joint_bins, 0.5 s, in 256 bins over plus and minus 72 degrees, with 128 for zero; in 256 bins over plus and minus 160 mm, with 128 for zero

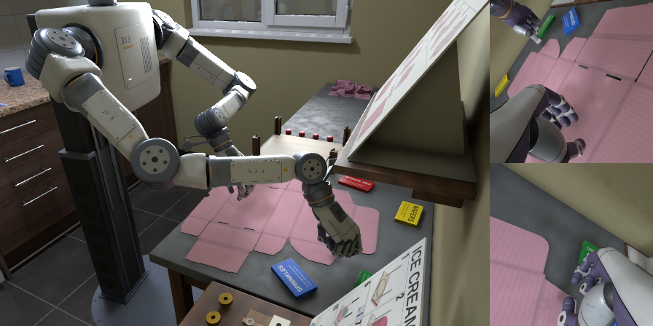R joints 51 15 -46 52 19 -68 51, 716 -199 25, -11 4 -99, 92 -38 -12, 10, tips 18 29 106, 18 65 108, 6 43 74, -10 40 66, -21 39 60. L joints 49 21 -88 112 17 -79 60, 415 -35 36, 1 11 -99, -87 50 5, 26, tips 15 -27 124, 21 -67 125, 4 -67 125, -12 -68 122, -27 -70 110. Torso joints 753. Base. Camera 713 -860 602, -27 84 -47, 95 30 -2

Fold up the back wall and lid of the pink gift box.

127 126 128 122 126 133 128 26 128 128 128 128 128 128 128 128 128 128 128 128 128 128 128 127 128 128 127 127 128 129 68 128 128 128 128 128 128 128 128 128 128 128 128 128 128 128 128 128 128 128
